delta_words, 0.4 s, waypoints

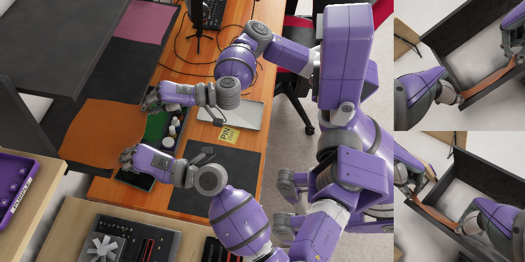R -140 738 586, -75 66 -2, -66 -75 0, 0, tips 15 46 124, 16 60 125, 6 44 64, -10 42 57. L -179 738 423, -73 65 20, 63 76 -17, 0, tips 15 -44 125, 16 -60 126, 6 -45 63, -10 -42 56. Base. Camera 1128, -1 82 57, 100 1 0

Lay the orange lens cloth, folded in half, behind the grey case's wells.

R right 1 up 1 tipaway 0t501509497i501492498m500501499r500502499 L right 2 up 2 tipaway 0 open 1t501491496i502510497m500500500r500500500 B500500500
